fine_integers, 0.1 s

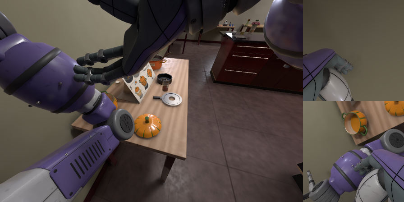R 311 128 486, -18 98 12, 40 19 -90, 96, tips 15 -12 123, 21 106 124, 4 106 125, -13 107 122. L 383 479 456, 70 68 -22, 70 -71 6, 96, tips 15 12 123, 21 -106 124, 4 -106 125, -13 -107 122. Base. Head 5 43. Camera 174 7 505, 73 7 -68, 9 -100 0
31091,12797,48594,-13805,-4454,-2083,9600,1497,-1204,12306,2111,10566,12424,395,10634,12532,-1254,10671,12162,38277,47948,45566,-19798,-8740,-16284,9600,1502,1196,12309,2111,-10565,12424,396,-10618,12530,-1255,-10692,12154,0,0,0,887,7423

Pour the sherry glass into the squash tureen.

31342,13983,49140,-13099,-124,338,9600,1492,-1200,12307,2113,10562,12425,393,10631,12533,-1256,10666,12164,38280,47941,45569,-19799,-8737,-16286,9600,1500,1195,12310,2112,-10563,12425,395,-10617,12531,-1257,-10692,12153,0,0,0,891,7420
